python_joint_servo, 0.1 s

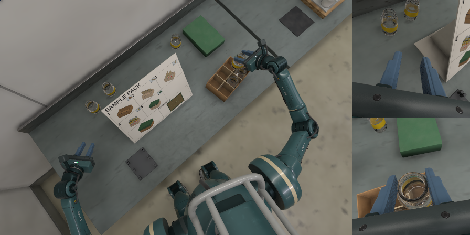R joints 17 61 0 91 -109 59 -13, 557 -485 194, 74 14 -65, 21 -98 2, 44. L joints 14 61 -3 105 -96 57 -22, 527 348 207, 67 -46 -59, -57 -82 1, 30. Torso joints 460. Base. Camera 270 49 1121, 18 -11 -98, -50 -87 0
right.servo_j([0.302, 1.067, 0.001, 1.581, -1.911, 1.034, -0.228])
right.gripper.move(0.044)
left.servo_j([0.239, 1.067, -0.044, 1.826, -1.673, 0.998, -0.390])
left.gripper.move(0.030)
torso.move(0.460)
base.move(0.000, 0.000, 0.000)

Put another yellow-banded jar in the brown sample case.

right.servo_j([0.506, 1.005, -0.143, 1.443, -1.931, 1.121, -0.232])
right.gripper.move(0.034)
left.servo_j([0.237, 1.067, -0.043, 1.826, -1.671, 0.997, -0.392])
